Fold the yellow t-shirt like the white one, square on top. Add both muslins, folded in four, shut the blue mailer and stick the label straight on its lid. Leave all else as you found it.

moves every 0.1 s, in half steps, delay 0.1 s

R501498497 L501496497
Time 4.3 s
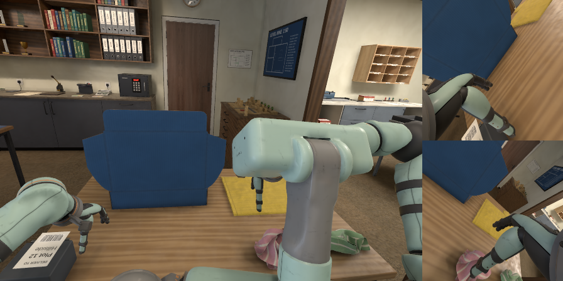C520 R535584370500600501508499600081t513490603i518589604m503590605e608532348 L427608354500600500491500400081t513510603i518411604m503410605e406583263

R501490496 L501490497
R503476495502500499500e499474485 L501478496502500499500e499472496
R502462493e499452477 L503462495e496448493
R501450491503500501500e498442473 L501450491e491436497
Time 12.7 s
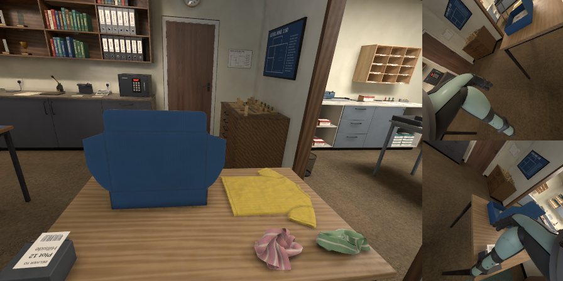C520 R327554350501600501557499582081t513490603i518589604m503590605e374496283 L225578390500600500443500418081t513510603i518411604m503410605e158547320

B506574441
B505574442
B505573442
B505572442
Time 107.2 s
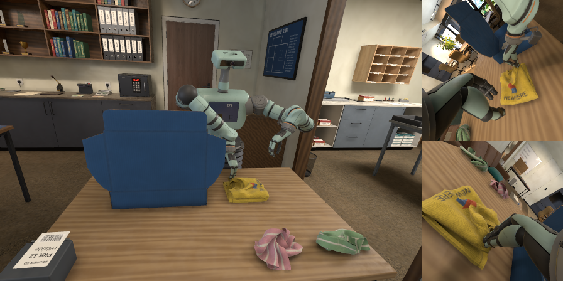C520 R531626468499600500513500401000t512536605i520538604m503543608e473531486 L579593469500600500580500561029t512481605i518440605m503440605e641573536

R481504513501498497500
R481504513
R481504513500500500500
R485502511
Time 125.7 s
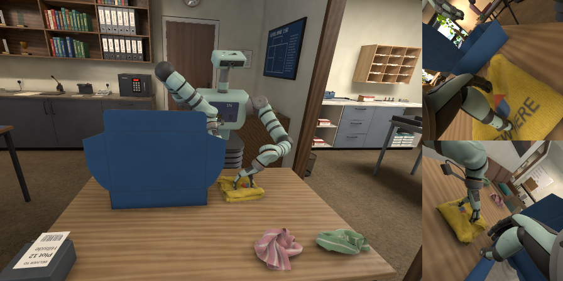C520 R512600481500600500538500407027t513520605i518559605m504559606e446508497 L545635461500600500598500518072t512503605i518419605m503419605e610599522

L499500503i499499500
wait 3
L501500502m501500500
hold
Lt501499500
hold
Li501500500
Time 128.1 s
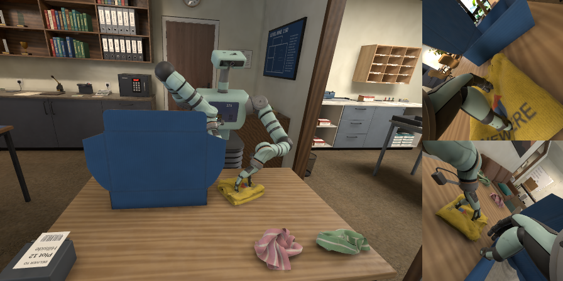C520 R512600481500600500538500407027t513520605i518559605m504559606e446508497 L545636461499600500583501556073t512503605i518419606m503418605e612603528

L500502500499496498500t501493501i500503500m500504500
Lt501487501i500506501m500505500
Lt501484501i500509501m500506500
Lt500488500
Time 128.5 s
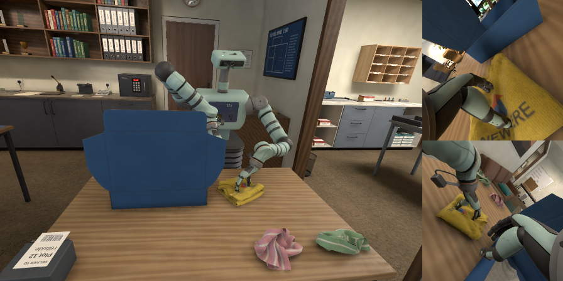C520 R512600481500600500538500407027t513520605i518559605m504559606e446508497 L545636461499600499579501561066t513498606i518420606m504419605e612604528

Lt500496499i500505500
Lt500502499i500502499
Li500502499m500503500
Lt500502499i500503499m500504500
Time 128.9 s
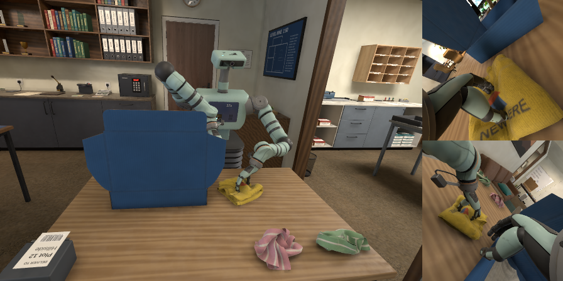C520 R511600481501600500538500407027t513520605i518559605m504559606e446508497 L545636461499600499579501561054t513489605i518423606m504423605e612604528

hold
Lt500501499m500504500
Li500503500m500504500
Lm500504500
hold
Lt500499500i500503500m500503500
hold
hold
Lm500503500
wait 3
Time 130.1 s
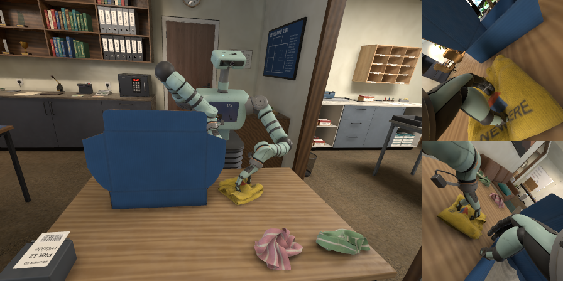C520 R511600481501600500538500407027t513520605i518559605m504559606e446508497 L545636461499600499579501561052t513492604i518426605m504428605e612604528

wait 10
L501500504502494499500
L501502504502482499500
L501502502501476497500
L501500502501474497500
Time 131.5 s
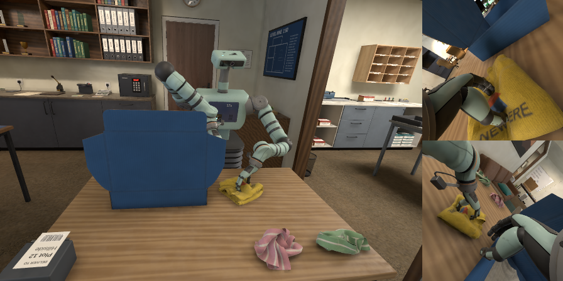C520 R511600481501600500538500407027t513520605i518559605m504559606e446508497 L545636461499600500574501567052t513492604i518427605m504429605e612604529

L501500502500472500500
L501502502500472500500
L501502502501472497500i500501500
L500500500501472497500
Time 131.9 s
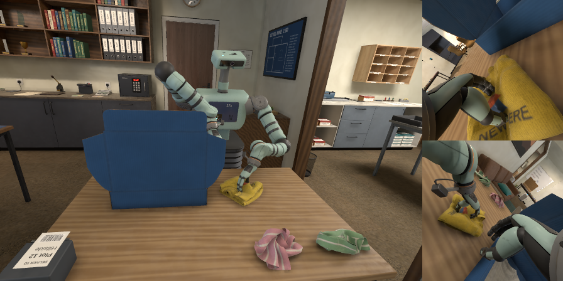C520 R512600481500600500538500407027t513520605i518559605m504559606e446508497 L545636461499600500559501581051t513492604i518428605m504429605e611607530

L498500501500472500500
L499502503500472500500m500502501
L501502502502472499500t500499500
L501500502502472499500
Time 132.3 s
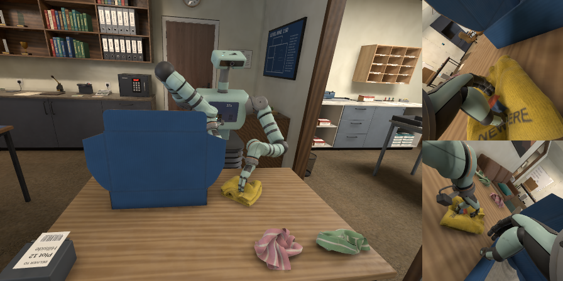C520 R511600481500600500538500407027t513520605i518559605m504559606e446508497 L544636461499600500541501591050t513492604i518429605m504430605e608609531

L503500501501470497500
L501500502499470498500i499500501
L501500502500472500500
L501500502502472499500t500499500
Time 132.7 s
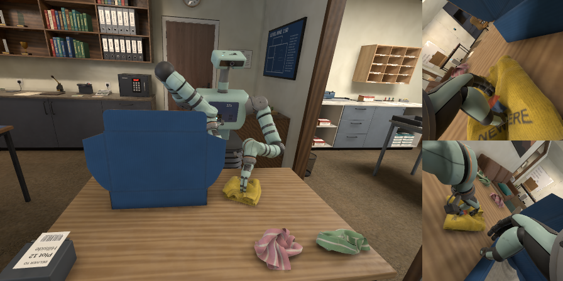C520 R511600481501600500538500407027t513520605i518559605m504559606e446508497 L544636461499600499520501598049t512491604i518429605m504430605e603612532

L501500502502472499500
L501502502501472497500
L501502502499472498500
L501500502500472500500
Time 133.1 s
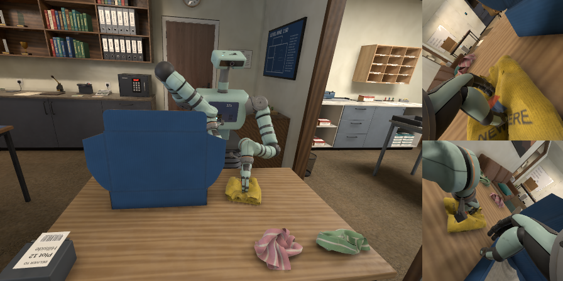C520 R511600481501600500538500407027t513520605i518559605m504559606e446508497 L545636461500600500500500600049t512491604i518430606m504430605e598615533

L501500502502478499500
hold
hold
L501502502
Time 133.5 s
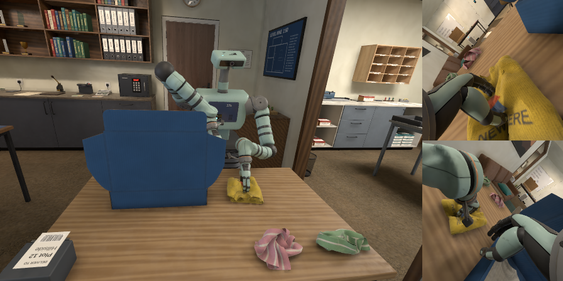C520 R511600481501600500538500407027t513520605i518559605m504559606e446508497 L545636461500600500488500599049t512491604i518430606m504430605e593617534

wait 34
L501500502500496500500
L501500502500490500500
L501500502502488499500
L501500502503488501500
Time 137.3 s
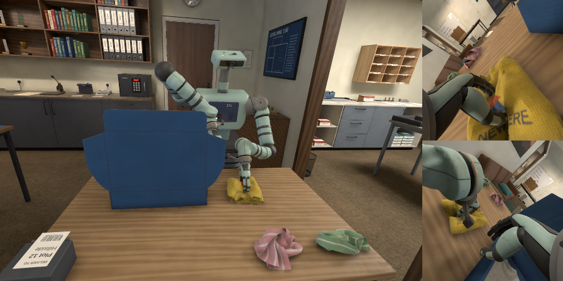C520 R511600481501600500538500407027t513520605i518559605m504559606e446508497 L545636461500600499484501599049t512491604i518430606m504430605e591617534

L501500502502490499500
L501500502500490500500
L501500502500488500500
L501498502502488499500
